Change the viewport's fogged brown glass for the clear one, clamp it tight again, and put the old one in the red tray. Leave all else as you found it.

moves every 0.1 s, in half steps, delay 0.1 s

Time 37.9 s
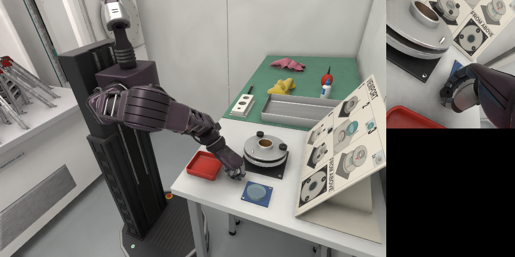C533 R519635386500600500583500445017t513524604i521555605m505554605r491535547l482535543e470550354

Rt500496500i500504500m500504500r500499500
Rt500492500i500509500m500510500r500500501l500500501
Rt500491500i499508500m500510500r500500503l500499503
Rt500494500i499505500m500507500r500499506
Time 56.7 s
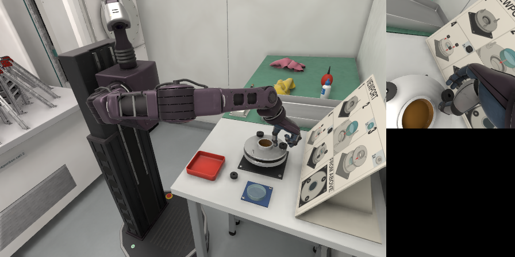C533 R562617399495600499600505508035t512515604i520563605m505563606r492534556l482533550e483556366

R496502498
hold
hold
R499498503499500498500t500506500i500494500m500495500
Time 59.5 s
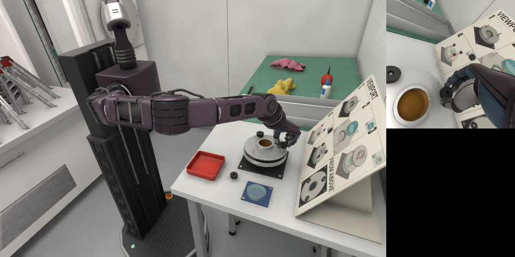C533 R562616399500600501596500529017t513524604i521555605m505553604r492535548l482535543e481560363

R499494503500494500500i498492498r499501499
R496482501500498500500
R488460496
R467454486e470462477
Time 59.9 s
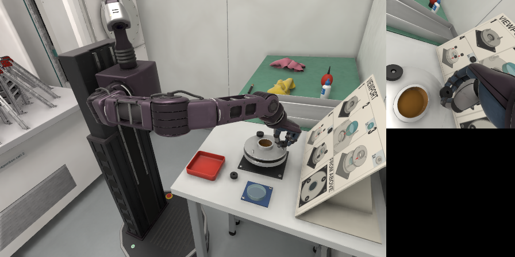C533 R561613398500600501595500532017t513524604i520555605m505553604r491535547l482535543e480559362

R434468470
R409490458
R398498453t502513496i499491497r500501500
R397502452t502515495i499490497m500496498
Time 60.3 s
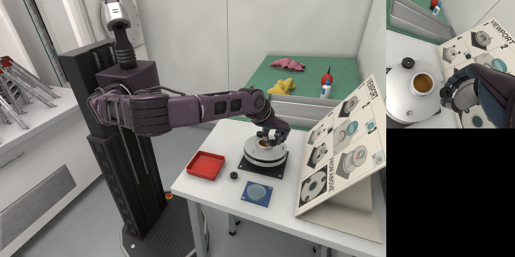C533 R544609390500600501595499532017t513524604i520555605m505553604r491536547l482535543e467553351

R398502453t502516495i499489497m500495498
R398502453
R398502453e399500455
R399510455e398510460
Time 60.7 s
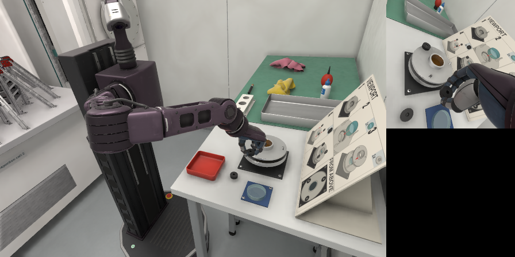C533 R527610382500600501595499532017t513525604i521555606m505553604r491536547l482535543e449553341

R406524458e402522465
R423550465e423536472
R451578478
R477594491t502513496i498490497m500497499
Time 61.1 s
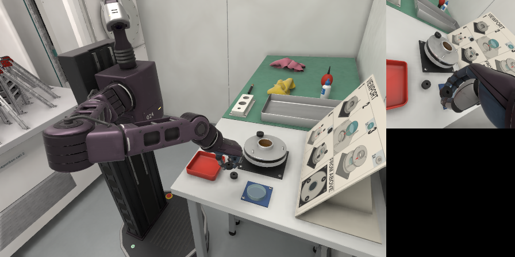C533 R512618375500600501595500532017t513525604i521555606m505553604r491536547l482535543e434558335

R493590500t502510497i498491497m500498499
R499572503
R499550503
R499532503t502511497m500498500
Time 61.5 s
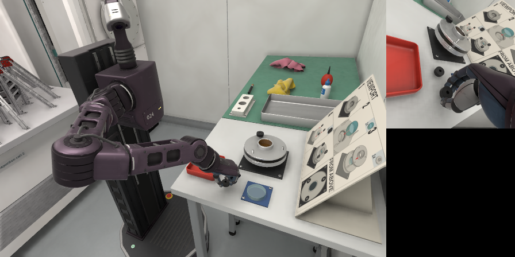C533 R511633374499600501595500532017t513524604i520555605m505553604r491536547l482535543e436566335

hold
R499504503
hold
hold
Rt501509498i499494498
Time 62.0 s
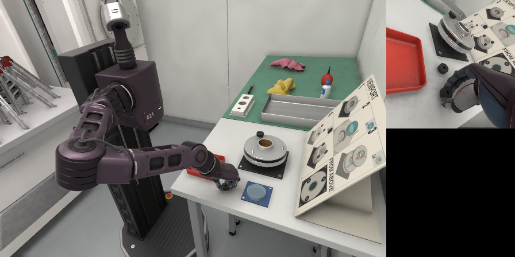C533 R511635375500600501595500532017t513524604i520555605m505554605r491536547l482535543e436567335

Rt500503500i500498500m500499500
Rt500499500i500501500m500501500
Rt500497500i500503500m500503500
Rt500495500i500505500m500506500
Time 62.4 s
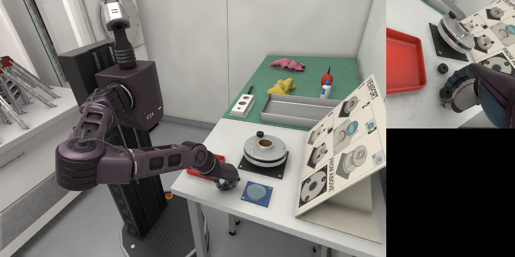C533 R511635375500600501595500532021t512522604i520557605m505555605r491536547l482535543e436567335

Rt500490500i500509500m500510500r500498502l500499503
Rt500493500i500507500r500499503
Rr500498506l501498505
Rl500500503
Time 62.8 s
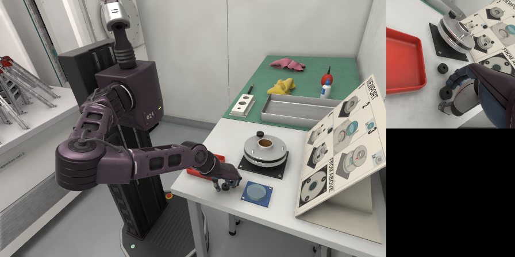C533 R511635374500600501595500532037t512514604i520565605m505564605r491535550l482534546e436567334

Rr500500503l500500503
R499494503r500500502
R499470503r500500502
R501440502l501500501
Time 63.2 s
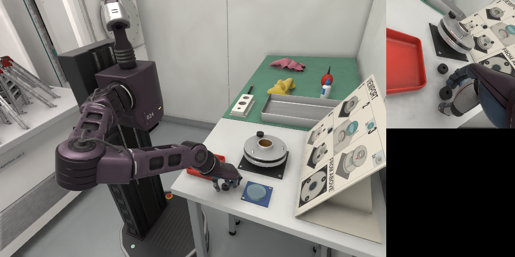C533 R511633374500600501595500532038t512514604i520565605m505565605r491534554l481534549e436566334

R502414503e485456503
R504404509498500501500t500497500i500503500m500503500e493450507
R519410528498504504500l500499501e519446514
R536422550497508507500e553444525
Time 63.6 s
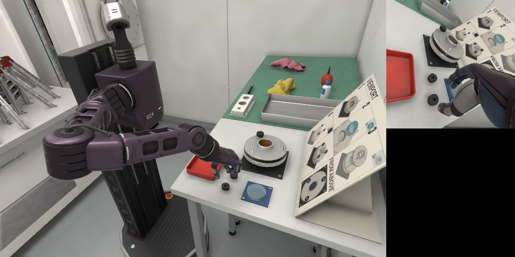C533 R512617376499600500595501531042t512512604i520567605m505567605r491534555l482533550e435557336

R555448574498512511500e588448537
R566474590499514513500e609456550
R572492599497514514500e620466563
R570498600496514512500e617474573
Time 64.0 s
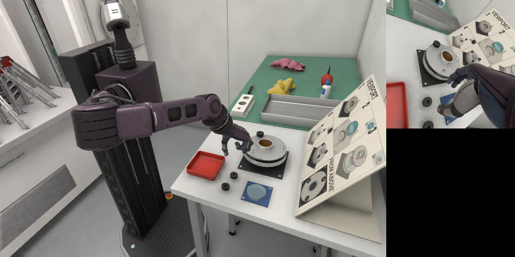C533 R524610391491600499597509523044t512511604i520568605m505568605r491534555l482533550e455548345

R570498600496514512500e612478583
R570498600498516511500e602486590
R573498600498516511500e596492599
R569500598498514511500
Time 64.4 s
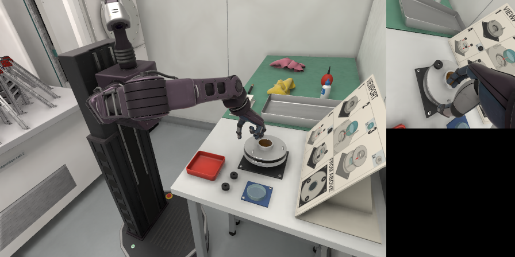C533 R538610410482598499598518513044t512511604i520568605m505568605r491534555l482533550e475545362

R563506590498514511500
R554516579498512508500
R535532551498508504500
R516542523
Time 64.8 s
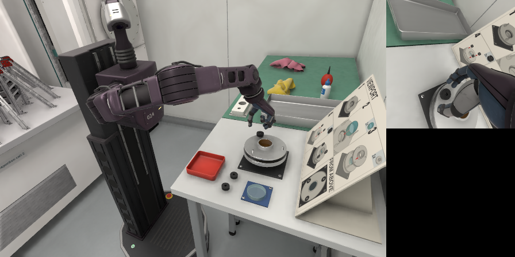C533 R548612425475597499597525505044t512511604i520568605m505568605r491534555l482533550e488549379

R501532502
hold
R497502499500500500500
hold
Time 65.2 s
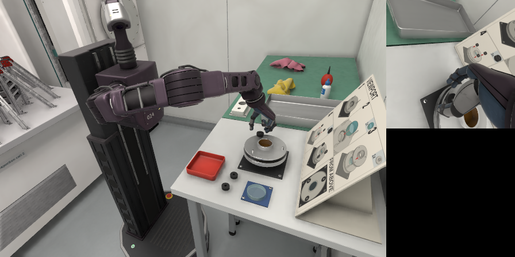C533 R548617425476597499597524505044t512511604i520568605m505568605r491534555l482533550e489551379

R499500503
hold
R499500481
R500500442
R487500427499500498500
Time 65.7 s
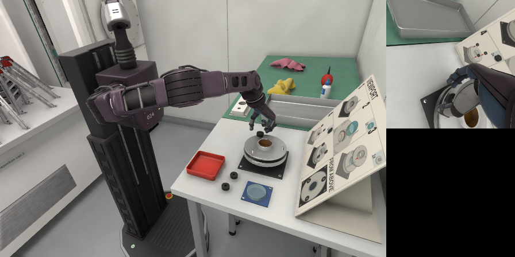C533 R549617423475597499597525505044t512511604i520568605m505568605r491534555l482533550e488551376

R461500449
R458498495
R479498533e501482512
R495498554i500498500
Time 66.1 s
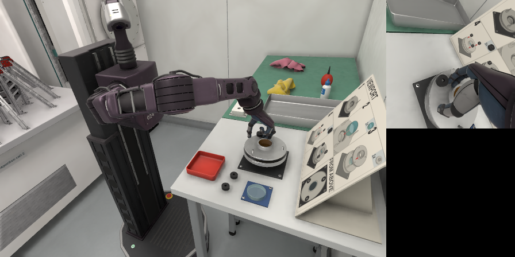C533 R543617415477597499597524504046t512511604i519571605m505569605r491534555l482533550e484549371

R490500570i501495500
R494500559i502491500
R520500537i501491500
R539498490i500498500m502490500
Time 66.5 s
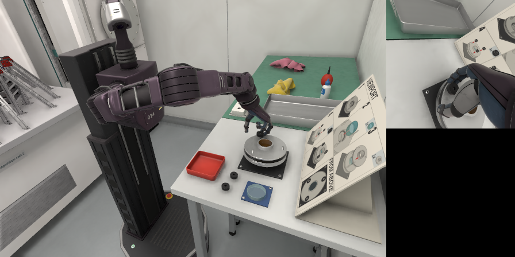C533 R544617425476597498597524504047t512511604i520567605m505574605r491534555l482533550e487549377

R533500441i500501500
R500502425m500499500
R464500450
R456498496
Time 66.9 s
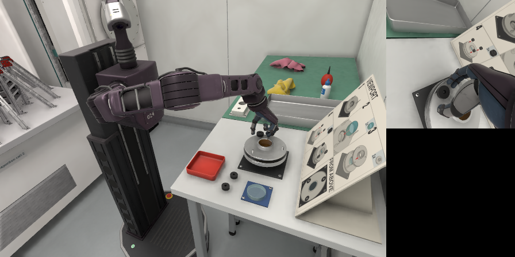C533 R547617415476597499597524505043t512511604i520567605m506567605r491534555l482533550e484550371

R478496535
R497498556
R491500569i502497500
R496500561i502492500
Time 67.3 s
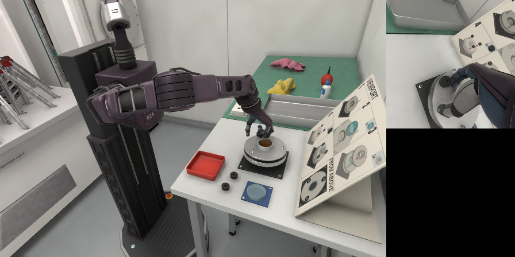C533 R544617419476597499597524504048t512511604i518575605m505569605r491534555l482533550e486549374

R520500537i501492500
R539500490i501498500m502490499
R532502440m501496500
R498500426i500501500m500499500e473498453
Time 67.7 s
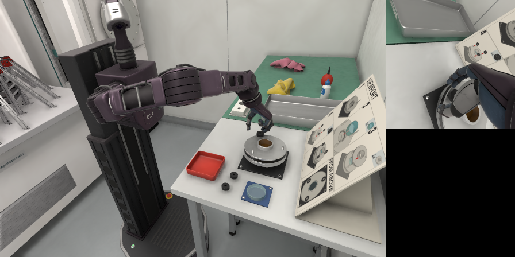C533 R548617423476597498597524505043t512511604i520566605m506567605r491534555l482533550e487551376

R462500451m500501500
R454498497
R480498535i500501500m500501500
R497500556
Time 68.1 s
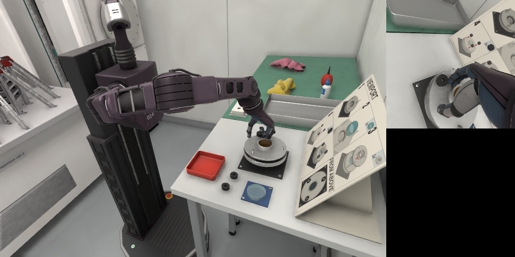C533 R543617415477597499597523504045t512511604i519570605m506568605r491534555l482533550e483549371

R491500572i502497500
R494500562i502493500
R520500537i501492500
R541498489i501498500m501490499
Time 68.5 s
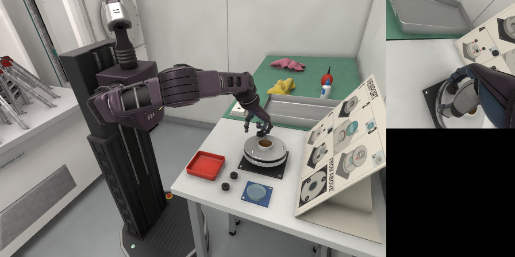C533 R543617425476597498597524504047t512511604i520568605m505573605r491534555l482533550e487549377

R534500440m500496500
R500500425i500501500m500499500
R461500449
R454498497m500501500
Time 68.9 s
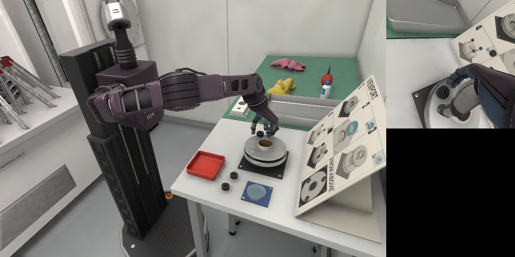C533 R547617415476597499597524505043t512511604i520567605m506567605r491534555l482533550e484551371

R479498533
R497500556m499499500e518492534
R491500572e520490540
R495500564i503493501e518494536
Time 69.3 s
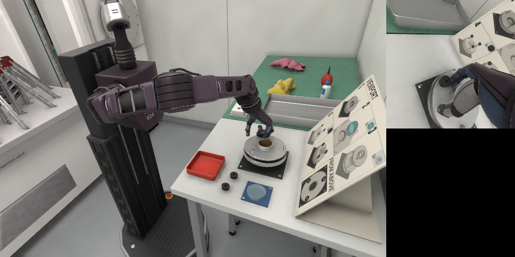C533 R544616419477597499597523504048t512511604i518575605m505569605r491534555l482533550e485548374

R520500537i501491501
R538500489i500498500m502490499
R532500440
R500500425i500502500m500499500
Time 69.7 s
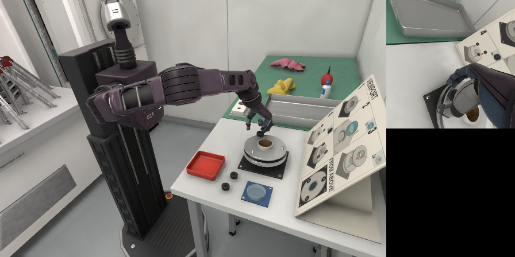C533 R548616423476597498597524505043t512511604i520566606m505567605r491534555l482533550e487551376

R464498450m500501500
R454498497
R480498535m500501500
R497500556
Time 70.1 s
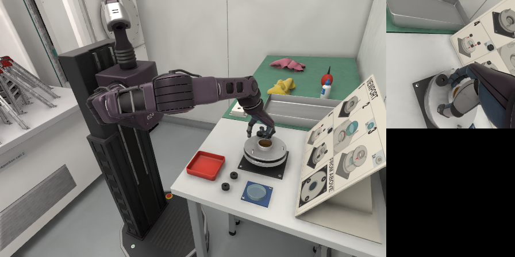C533 R543616415477597499597523504046t512511604i519570606m506568605r491534555l482533550e483549370

R492500571i502496499
R496500561i503492500
R520500537i501492499m501494500
R538500489i500498500m501491500
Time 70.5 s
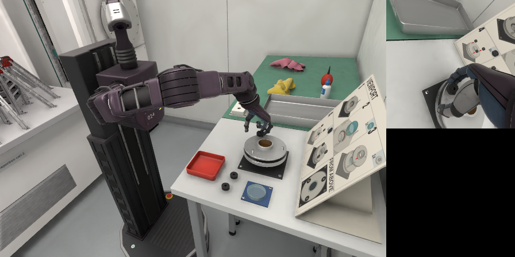C533 R544616425476597498597524504046t512511604i520567605m505573605r491534555l482533550e487549377

R532502440i500501500
R500500425m500499500e475502452
R462498451m500501500e467486452
R454498497e478476479
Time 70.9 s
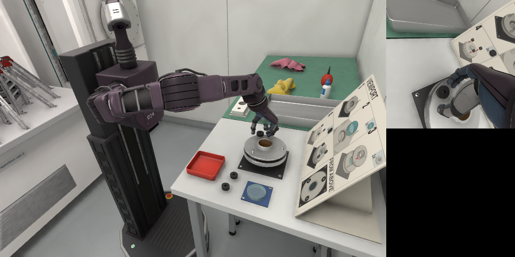C533 R547617415476597499597524505043t512511604i520567605m506566605r491534555l482533550e484550371

R479498536e502488511
R497500556e517494532
R491500569i502496500
R496500561i503492501
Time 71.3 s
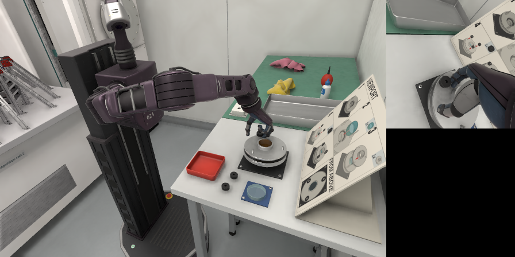C533 R544616420477597498597523504049t512511604i519573605m504573605r491534555l482533550e485548374

R520500537i501491500
R539500490i500498500m501490499
R533500441i500501500m500496500
R498500426m500499500
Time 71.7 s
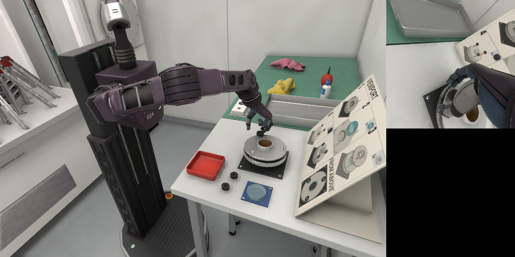C533 R548616423476597498597524505043t512511604i520566605m506567605r491534555l482533550e487551376

R461498449m500501500
R456498496
R480498535
R497500556i500499500m499499500
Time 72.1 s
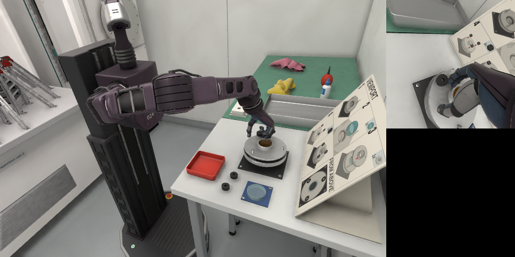C533 R543616415477597499597523504046t512511604i519570605m506569605r491534555l482533550e483549370

R491500572i502497500
R496500561i503492500
R522500536i501491500
R538500510i500498500m501490499
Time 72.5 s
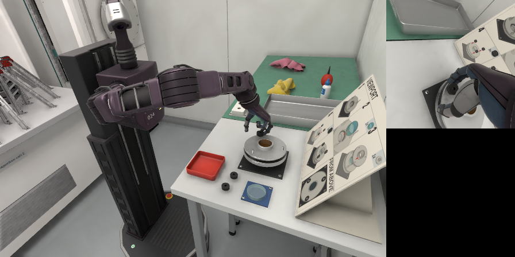C533 R544616425476597498597524504047t512511604i520568605m505573606r491534555l482533550e487549377

R532502500i500501500m501496500
Rm500499500
Ri500501500m500501500
hold
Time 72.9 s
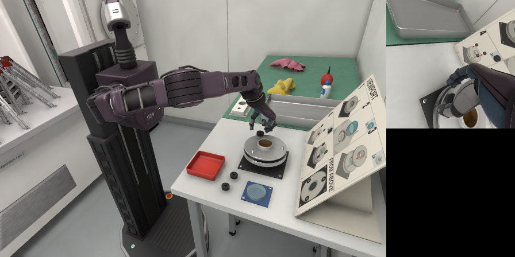C533 R549616425476597499597524505043t512511604i520567605m505567605r491534555l482533550e489551379

hold
hold
R500500461
R495498428e476498454
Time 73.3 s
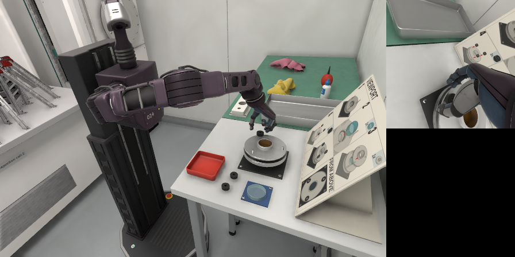C533 R549616425476597499597524505044t512511604i520567605m505568605r491534555l482533550e488551378

R473498431e465488444
R453498469e469480461
R465500516
R492498544500500500500
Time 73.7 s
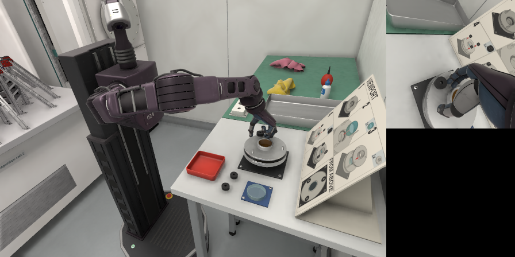C533 R543616414477597499597523505045t512511604i520569605m506569605r491534555l482533550e483549370

R497500563
R488500571i503495500
R507500549i502491500
R533500516m502491500
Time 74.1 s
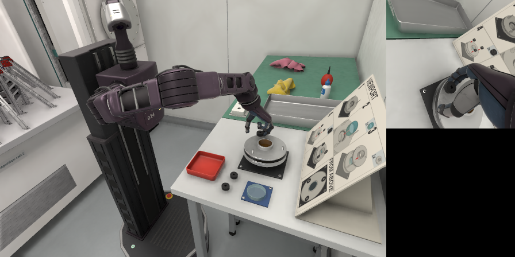C533 R543616424477597499597523504048t512511604i520568605m504576605r491534555l482533550e487548376

R540500463i500499500m501492500
R518502427i500501500m500498500
R479500434
R454498471m500502500
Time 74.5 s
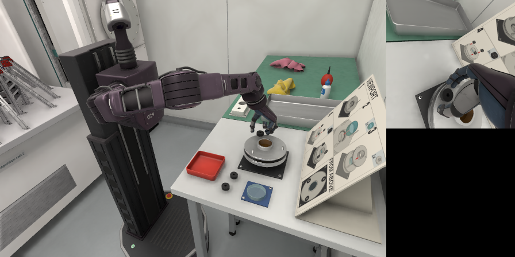C533 R548616416476597499597524505043t512511604i520566605m506566605r491534555l482533550e485551372

R464496518m500501500
R490498546
R495500564e523492540
R490500570e520488540
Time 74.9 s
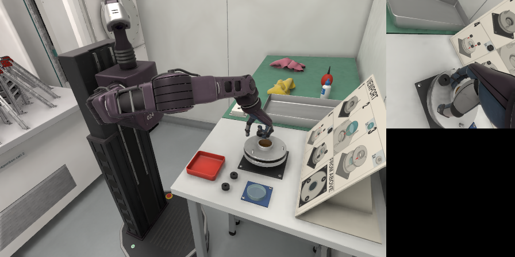C533 R544616419477597499597523504048t512511604i519575605m505569605r491534555l482533550e485549373

R507500549i502491500
R533500516m502491499
R539500464i500499500m501492499
R518502427i499501500m500498500
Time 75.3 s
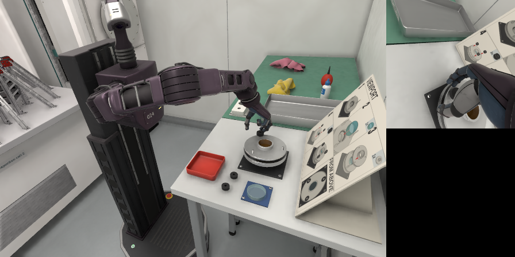C533 R547616424476597499597524505043t512511604i520566605m506568605r491534555l482533550e488550377

R479500434m500501500
R454498471
R465498519
R491498547
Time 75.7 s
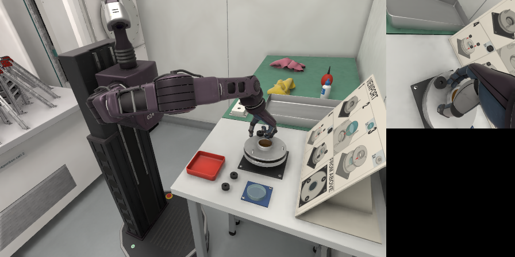C533 R543616414477597499597523505045t512511604i519568605m506569605r491534555l482533550e483549370

R497500563m499499500
R490500570
R507500549i503491501
R533500516m502491500
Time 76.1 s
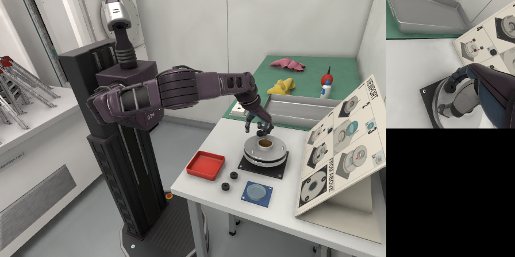C533 R543616424477597499597523504048t512511604i519569605m504575605r491534555l482533550e487549376

R539500461i501499500m501492500
R519502429i500501500m500498500
R479500437m500501500
R452498472e471480464
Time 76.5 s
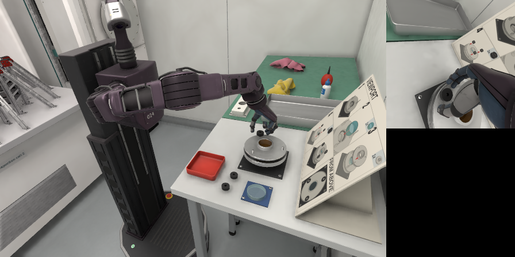C533 R548616416476597499597524505043t512511604i520567605m505566605r491534555l482533550e485551372

R464496518
R492498544
R498500564
R491500572i502495500
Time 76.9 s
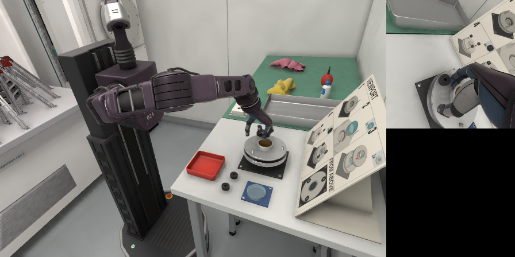C533 R544616417477597499597523504047t512511604i517574605m505568605r491534555l482533550e485549373

R507500549i502491500
R533500516m501491499
R539500461i501500500m500492499
R519502429i500501500m500498500
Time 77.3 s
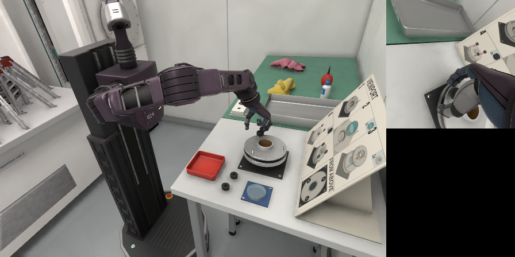C533 R547616424476597499597524505043t512511604i520566605m505568605r491534555l482533550e488551377

R479500434m500501500
R454498471
R464498518m500501500
R490498546
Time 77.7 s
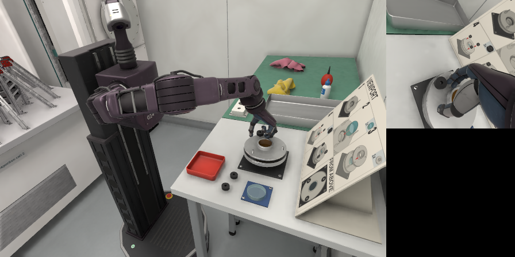C533 R543616415477597499597523505046t512511604i519570605m505569605r491534555l482533550e483550369

R497500563e521488541
R490500570i502495500e520490540
R508500550i502491500e519500535
R532500519i501495500m502492500
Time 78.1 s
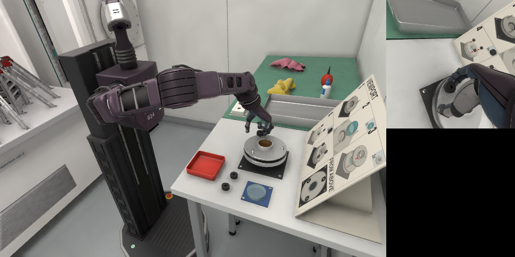C533 R544616425476597499597524505047t512511604i519567605m505573605r491534555l482533550e487548376

R540500463i501500500m501492500
R518502427m500498500
R478500433
R454498471m500501500
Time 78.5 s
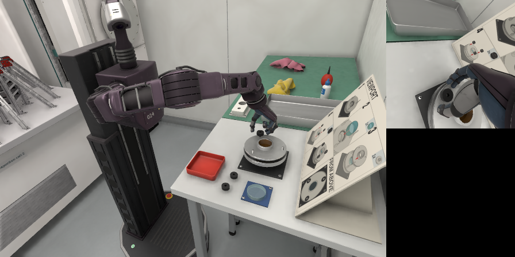C533 R548616416476597499597524505043t512511604i520567605m505566605r491534555l482533550e485551372

R465496519m500501500
R493498546
R495500564
R490500570i503495500
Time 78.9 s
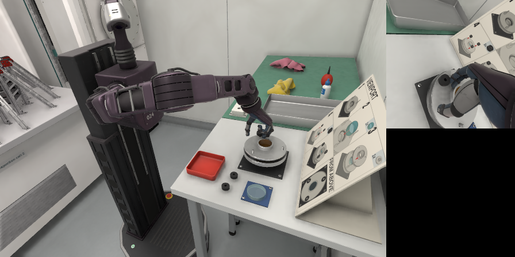C533 R544616418477597499597523504047t512511604i518574605m505568605r491534555l482533550e485549373

R507500549i502491500
R533500516i500496500m502491499
R539500461i500499500m501492499
R518502427i500501500m500498500
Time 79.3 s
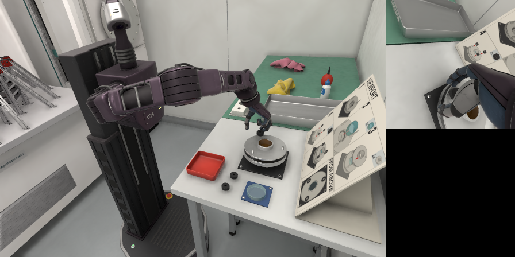C533 R547615424476597499597524505043t512511604i520566605m506568605r491534555l482533550e488551377

R479500434m500501500
R453498474
R465496519m500501500
R491498547e514490527
